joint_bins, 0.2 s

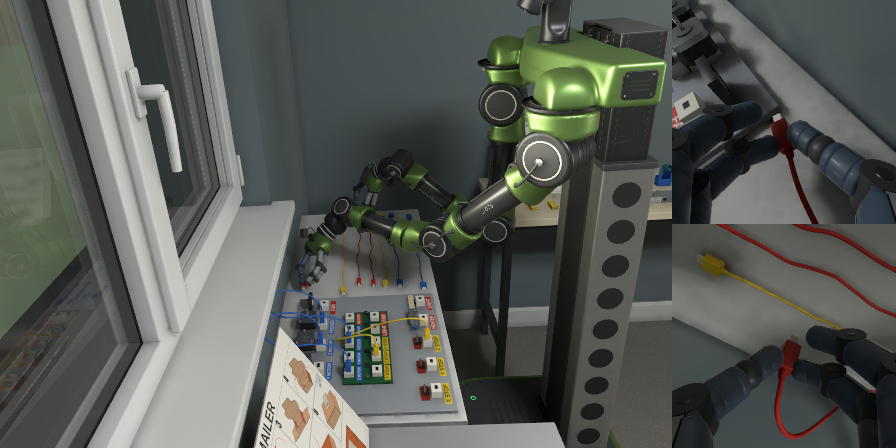R joints 20 -6 132 156 67 46, 502 -406 110, 50 -10 -86, -41 85 -34, 9, tips 0 -9 144, 12 23 146, -12 11 144. L joints -43 38 55 134 68 -13, 655 -61 44, 33 76 -55, 77 -56 -31, 10, tips 0 11 145, 12 -23 147, -12 -9 143. Torso joints 491. Base. Camera 457 1300 877, 6 -90 -44, -100 -3 -8

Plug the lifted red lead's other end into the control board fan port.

118 128 130 119 134 135 0 128 128 128 128 128 128 128 128 128 129 118 156 122 139 158 0 128 128 128 128 128 128 128 128 128 128 128 128 128
